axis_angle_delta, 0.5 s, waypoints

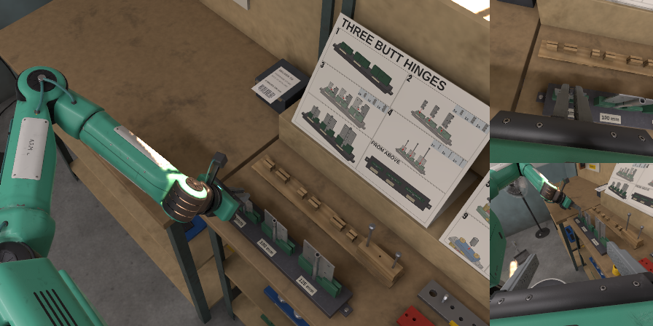R 374 -251 315, 22 90 -38, 96 -26 -5, 110. L 544 241 110, 69 3 -72, 5 -100 0, 9. Base. Camera 174 -311 1227, 32 46 -83, 77 -64 -5

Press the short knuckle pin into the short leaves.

right position: 0.0 0.1 0.0
left position: 0.0 0.1 -0.6; rotation: -0.20 0.91 0.37 0.6; gripper: 0.0
base: 0.0 0.0 0.0
